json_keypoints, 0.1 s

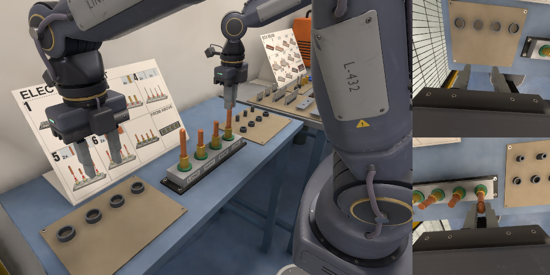R 470 -24 154, -1 0 -100, 0 -100 0, 15. L 448 412 184, 0 0 -100, 0 -100 0, 42. Base. Camera 73 574 448, 55 -67 -50, -77 -64 0
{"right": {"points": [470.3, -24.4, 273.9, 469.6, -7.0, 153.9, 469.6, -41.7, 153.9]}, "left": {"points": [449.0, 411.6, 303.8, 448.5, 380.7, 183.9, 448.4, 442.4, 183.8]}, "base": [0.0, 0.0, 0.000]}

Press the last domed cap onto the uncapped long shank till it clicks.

{"right": {"points": [471.0, -24.7, 266.2, 470.6, -14.5, 146.3, 470.6, -34.5, 146.2]}, "left": {"points": [448.9, 411.6, 303.8, 448.5, 380.8, 183.8, 448.4, 442.4, 183.8]}, "base": [0.0, 0.1, 0.000]}
